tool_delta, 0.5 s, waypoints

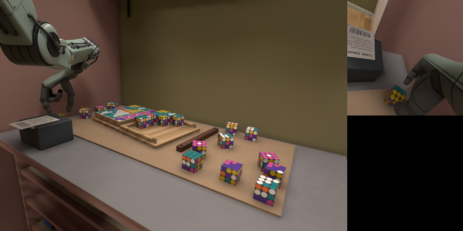R -444 223 794, 0 100 0, -93 0 -37, 30, tips 20 22 149, 19 90 150, 8 52 89, -13 48 79. Base. Camera 296, 1 28 96, 100 -4 0

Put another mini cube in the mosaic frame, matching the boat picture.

R500500517500500500499t500500500i500500500m500500500r500500500 B500500500
